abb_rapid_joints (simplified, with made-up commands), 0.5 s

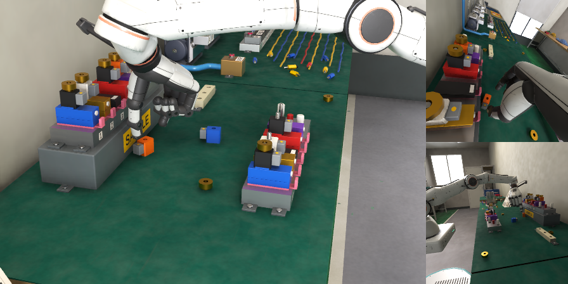R joints -26 62 33 -83 132 91, 756 171 73, 22 -10 -97, -38 -93 1, 34, tips 21 28 177, 22 105 178, 9 62 105, -14 57 94, -30 56 84. Torso joints 396. Base. Camera 350 1157 517, 24 -88 -41, -96 -27 2
MoveAbsJ [-26.1,62.1,32.9,-83.4,132.3,91.2], v10, fine, tool0;
g_MoveTo 33.7;
Set_thumb [21.4,28.4,176.6];
Set_index [21.6,104.8,178.1];
Set_middle [9.2,62.0,105.3];
Set_ring [-14.1,56.9,93.6];
Set_little [-30.3,55.7,84.4];
Set_torso [395.9];
Set_base [0.0,0.0,0.0];

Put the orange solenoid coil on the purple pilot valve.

MoveAbsJ [-25.7,62.5,33.9,-79.8,124.7,94.7], v50, fine, tool0;
g_MoveTo 33.6;
Set_thumb [21.3,28.2,176.6];
Set_index [20.7,104.3,178.0];
Set_middle [9.2,62.0,105.4];
Set_ring [-14.1,56.8,93.3];
Set_little [-29.9,55.2,84.6];
Set_base [0.2,0.0,0.0];
